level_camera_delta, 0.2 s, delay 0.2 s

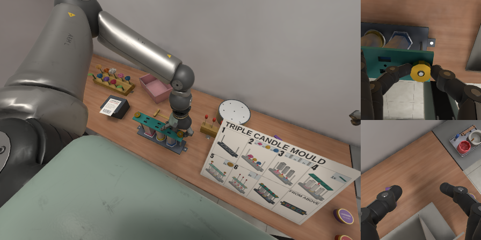R 592 400 226, 52 81 26, 52 -6 -85, 52, tips 0 -36 145, 23 103 129, 0 34 146, -23 103 129. L -1 594 323, 0 100 0, 89 0 -46, 22, tips 0 21 144, 23 -84 143, 0 -19 146, -23 -87 141. Base. Head 29 56. Camera 1532, 0 83 55, 100 0 0

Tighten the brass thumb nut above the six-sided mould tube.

R500499499500500500501t500500500i500499500m500500500r500499500 L498499497500501500492t500501500i500501500m500500501r500500500 B500500500 E500500
